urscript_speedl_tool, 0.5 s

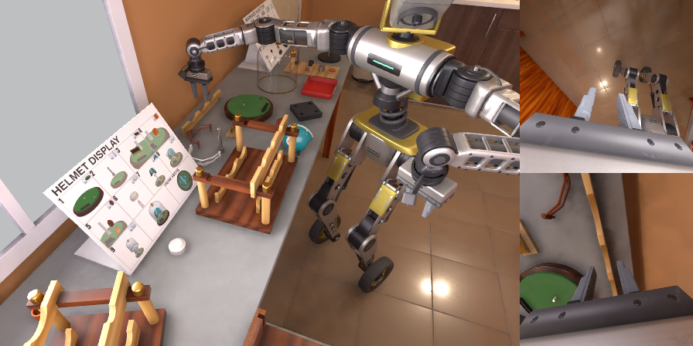R -255 691 1255, 0 100 0, -94 0 34, 38. L 384 585 527, 21 97 14, -56 0 83, 38. Base. Camera 785, 0 67 74, 100 0 0

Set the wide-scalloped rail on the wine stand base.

speedl(in_tool([-0.003, 0.000, 0.019, 0.00, 0.00, 0.00]), a=5) # right
rq_move(167) # right
speedl(in_tool([0.000, 0.000, 0.000, 0.00, 0.00, 0.00]), a=5) # left
rq_move(168) # left
set_base([0.000, 0.000, 0.000])
